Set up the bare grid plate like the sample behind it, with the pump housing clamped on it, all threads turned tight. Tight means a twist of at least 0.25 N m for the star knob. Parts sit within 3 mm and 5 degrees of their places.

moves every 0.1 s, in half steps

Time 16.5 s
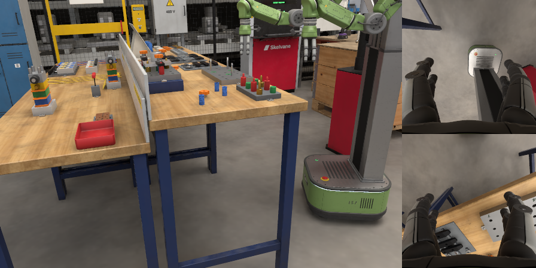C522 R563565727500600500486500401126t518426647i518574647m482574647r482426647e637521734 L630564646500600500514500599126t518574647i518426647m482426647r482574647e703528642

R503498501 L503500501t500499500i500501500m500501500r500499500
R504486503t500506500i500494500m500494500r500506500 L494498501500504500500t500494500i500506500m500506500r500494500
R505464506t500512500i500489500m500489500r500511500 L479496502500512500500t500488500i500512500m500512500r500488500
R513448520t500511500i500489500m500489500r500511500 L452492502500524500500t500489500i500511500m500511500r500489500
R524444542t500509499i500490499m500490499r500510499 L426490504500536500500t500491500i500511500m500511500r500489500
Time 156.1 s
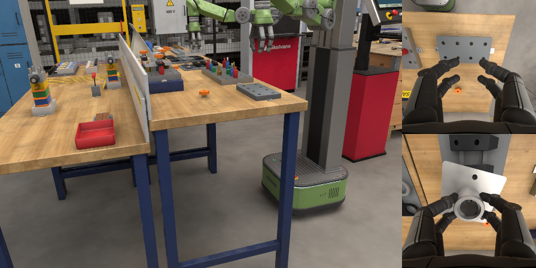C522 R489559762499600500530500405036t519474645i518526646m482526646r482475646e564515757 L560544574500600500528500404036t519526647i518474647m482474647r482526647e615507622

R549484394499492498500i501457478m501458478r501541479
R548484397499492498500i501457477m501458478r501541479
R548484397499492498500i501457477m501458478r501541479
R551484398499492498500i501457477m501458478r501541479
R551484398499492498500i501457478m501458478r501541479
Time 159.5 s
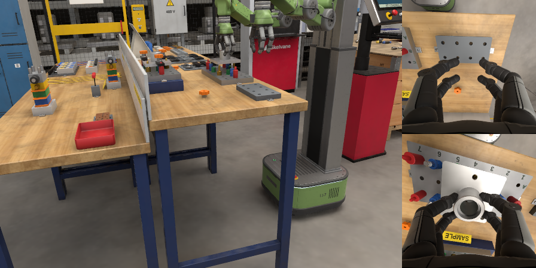C522 R529559672500600500552500414036t519474645i518526646m482526646r482475646e586522718 L560544574499600500528500404036t519526647i518474647m482474647r482526647e615507622

Ri502457477m502458478r502541479
Ri502457477m502458478r502541479
R504494503i502457477m502458478r502541479
R504496503499500503500i502457477m502458478r502541479
R505500502i502457477m502458478r502541479
R505502504i502457477m502458478r502541479e502504499
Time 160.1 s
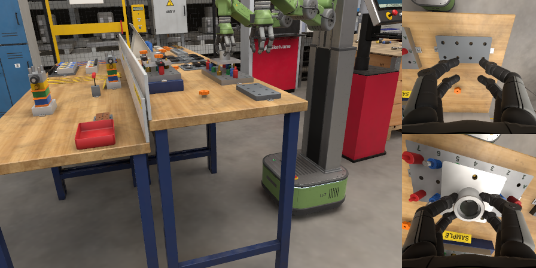C522 R530559672499600500552500414036t519474645i518526646m482526646r482475646e586523719 L560544574499600500528500404036t519526647i518474647m482474647r482526647e615507622

R504504503i502457477m502458478r502541479e500500500
R502504504i502457477m502458478r502541479e500500500
R504504503i502457477m502458478r502541479e500500500
R502504504i502457477m502458478r502541479e500498500
R501504502i502457477m502458478r502541479e500498500
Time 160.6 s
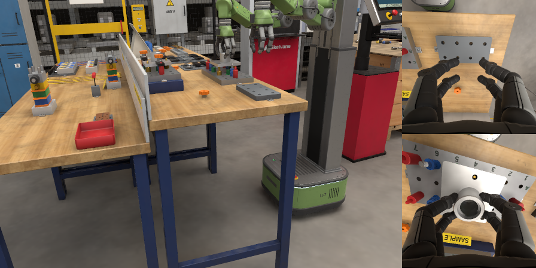C522 R530562672499600500552500414036t519474645i518526646m482526646r482475646e587524719 L560544574500600500528500404036t519526647i518474647m482474647r482526647e615507622

R502504504i502457477m502458478r502541479e500500500
R504504503i502457477m502458478r502541479e501498502
R504504503i502457477m502458478r502541479e501496502 Le496502497
R504504503i502457477m502458478r502541479e500500500
R502504504i502457477m502458478r502541479e499504498
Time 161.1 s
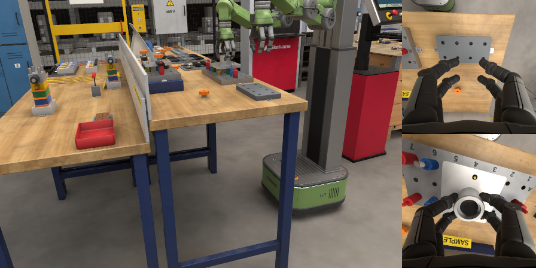C522 R530565672499600500552500414036t519474645i518526646m482526646r482475646e588525720 L560544574499600500528500404036t519526647i518474647m482474647r482526647e615507622

R501508502t499516495i501476492m501477492r501523492e497504499
R501508502t500499500i500499500m500499500r500501500e497504499
R504504503i500501500m500501500r500499500
R502498504t500499500i500501500m500501500r500499500
Rt500499500i500501500m500501500r500499500
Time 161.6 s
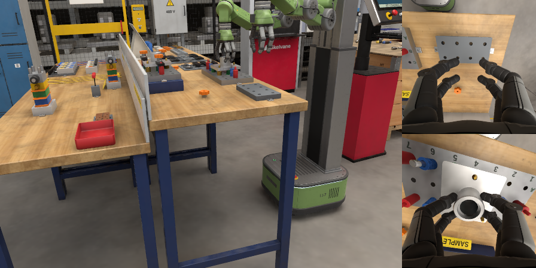C522 R530567672499600500552500414041t519472646i518529646m482528646r482472646e588526720 L560544574499600500528500404036t519526647i518474647m482474647r482526647e615508622

Rt500498500i500502500m500502500r500499500
Rt500493500i500507500m500508500r500493500
Rt499492500i500508500m500508500r500491500
Rt499495500i500505500m500505500r500494500
R504496503
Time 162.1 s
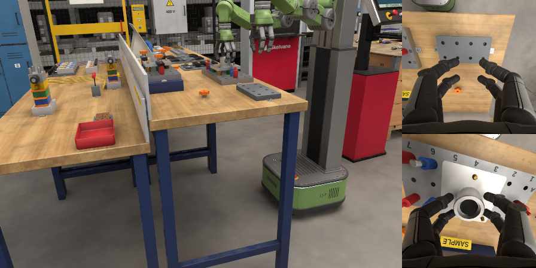C522 R530567672499600500552500414056t518464646i518536646m482535646r482464646e587526720 L560544574499600500528500404036t519526647i518474647m482474647r482526647e614508622

R504474503
R502454508500498500500t500502500i500498500m500498500r500503500
R499454532500490500500t500504500i500495500m500496500r500505500
R495468561500478500500m500495500
R491492592500466500500t500504500i500495500m500495500r500505500
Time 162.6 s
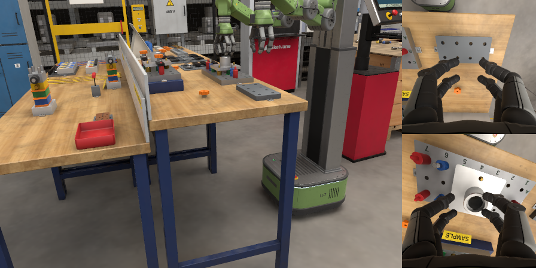C522 R529558678499600500559500419050t518467646i518532646m482532646r482468646e588520723 L560544574499600500528500404036t519526647i518474647m482474647r482526647e614508622

R487510615502458499500t500504500i500496500m500496500r500505500
R487520624502454499500i500496500m500496500
R486520622502454499500t500501500i500500501m500500501r500500501
R486522622502454499500t500507499i500489498m500489498r500511498
R486522622502454499500t500501501i500498500m500499500r500501500e512514546 Le497498499
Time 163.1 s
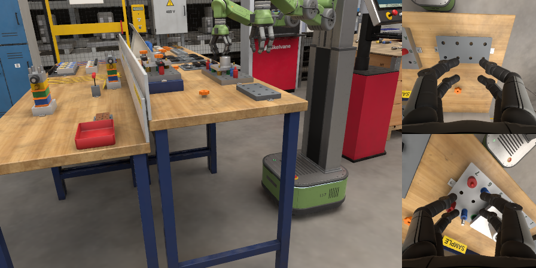C522 R525563709499600499586500449039t518472646i518527646m482527646r482473647e594522738 L560544574499600500528500404036t519526647i518474647m482474647r482526647e614507622

R486520622502454499500t500504499i500493498m500493498r500507498
R486520622502454499500t500499501i500504501m500503501r500496501
R486520622503454501500m500503501
R488522621503454501500i500504501
R488520621500454500500
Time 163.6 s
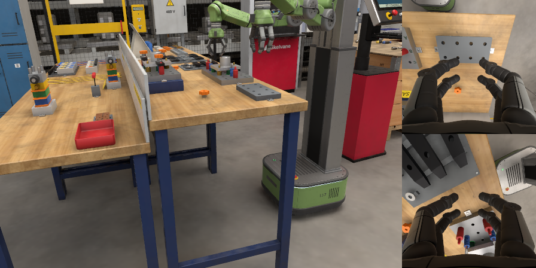C522 R521569741500600500599500489038t518473647i518526646m482526647r482474647e596523749 L560544574499600500528500404036t519526647i518474647m482474647r482526647e615507622

R488520621500454500500
R486522617503456501500
R488522605503460501500
R493520569501474502500
R499520532501488502500
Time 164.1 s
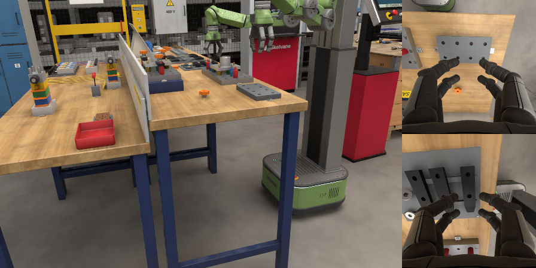C522 R517575769500600499597500525038t518473647i518527646m482527647r482473647e593523757 L560544574499600500528500404036t519526647i518474647m482474647r482526647e614507622

R501514511503496501500
R502510504
R503506501
R503502501500498500500
R501500502
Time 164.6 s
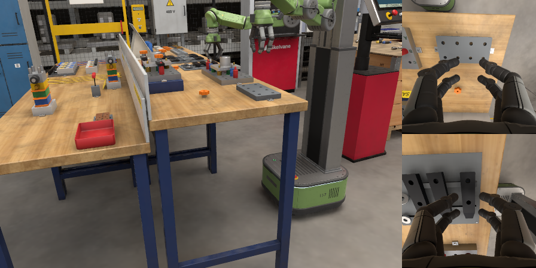C522 R517577770500600500596500528038t518473647i518527646m482527647r482473647e593524758 L560544574499600500528500404036t519526647i518474647m482474647r482526647e615507622

R501500502
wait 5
R502500499
hold
hold
hold
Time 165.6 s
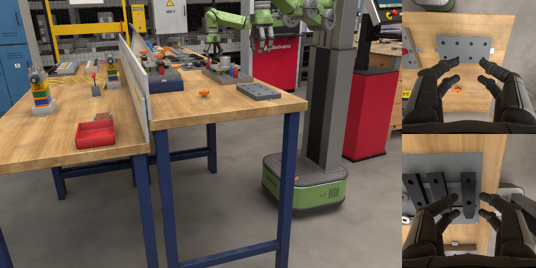C522 R517578770500600500596500528038t518473647i518527646m482527647r482473647e593524758 L560544574499600500528500404036t519526647i518474647m482474647r482526647e614507622

R501514497
R501528497501502502500
R501532497
R502528499t500503500i500497500m500497500r500503500
R503518501t500509500i500492500m500491500r500509500
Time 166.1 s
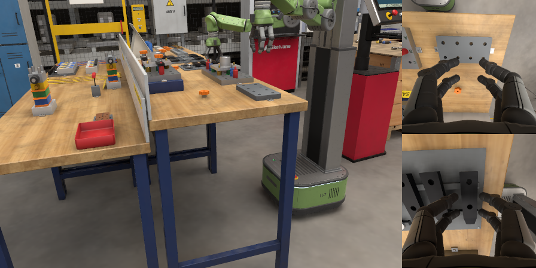C522 R517584770500600500596500527037t518474647i518526646m482526647r482474647e593527757 L560544574499600500528500404036t519526647i518474647m482474647r482526647e614507622

R503508501t500503499i500496499m500496499r500505499
Rt500513496i500481494m500481494r500519494
Rt500523489i500467484m500467484r500532484
Rt500531484i500459476m500458475r500542475
hold
Rt500529485m500459476r500540476
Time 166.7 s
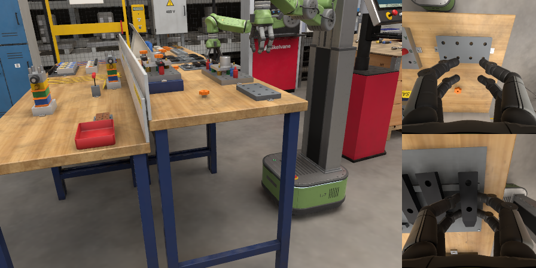C522 R517585770500600500596500527023t518481645i518520645m482520645r482481645e593528757 L560544574499600500528500404036t519526647i518474647m482474647r482526647e614507622

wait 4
R503496501
hold
hold
R504472498e496500500
R504446491e495492498
R509428473e496484493
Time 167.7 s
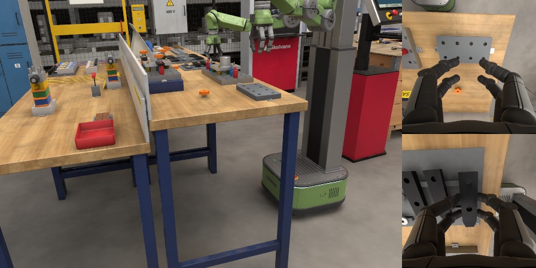C522 R517578768500600500596500527023t518481645i518520645m482520645r482481645e593528757 L560544574500600500528500404036t519526647i518474647m482474647r482526647e615507622

R514426452e502484486
R523440421
R528458396
R531472381499498498500
R532476378
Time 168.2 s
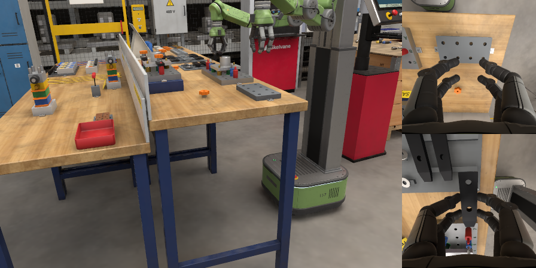C522 R524566744500600501596500528023t518481645i518520645m482520645r482481645e598525750 L560544574500600500528500404036t519526647i518474647m482474647r482526647e614507622

R534476377
R532476378
R532478378
R533478380
R531482390
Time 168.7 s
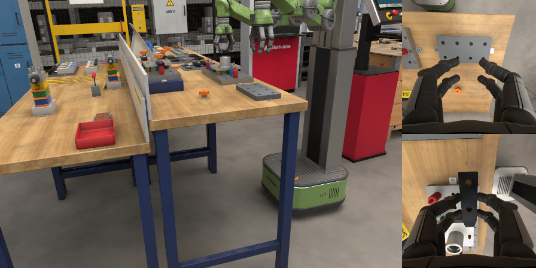C522 R532561711500600501596500528023t518481645i518520645m482520645r482481645e599523741 L560544574500600500528500404036t519526647i518474647m482474647r482526647e614507622

R526490406
R515502445
R506512481
R503514501
R502510504
